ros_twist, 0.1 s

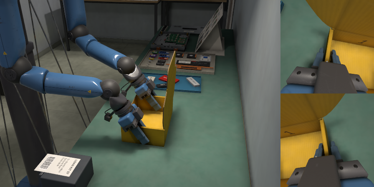R 492 -154 30, 56 2 -83, 3 -100 0, 27. L 491 78 33, 61 3 -79, 4 -100 0, 27. Base. Camera 697 -961 657, -23 85 -47, 97 25 -2

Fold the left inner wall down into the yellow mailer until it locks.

right_twist: {linear: {x: 0.032, y: 0.000, z: 0.147}, angular: {x: 0.02, y: -0.19, z: 0.09}}
right_gripper: {position: 0.027}
left_twist: {linear: {x: -0.006, y: 0.014, z: 0.182}, angular: {x: -0.01, y: 0.01, z: 0.07}}
left_gripper: {position: 0.067}
cmd_vel: {linear: {x: 0.004, y: 0.001}, angular: {z: 0.01}}
